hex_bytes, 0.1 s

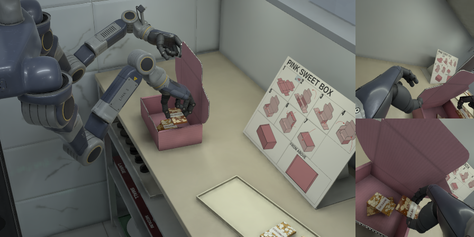R -6 866 1395, -1 100 0, 95 1 30, 41, tips 14 18 124, 23 74 125, 7 74 125, -10 43 56, -22 41 51. L -18 803 1692, 29 42 -86, -95 0 -32, 36, tips 15 -21 124, 23 -72 125, 6 -72 125, -10 -40 67, -22 -39 59. Base. Camera 984, 0 54 84, 100 0 0

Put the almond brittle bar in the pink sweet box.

903801855800800800B87800800800800800800800800800800800800800800800800800800800800800A0E800800800800800800800800800800800800800800800800800800
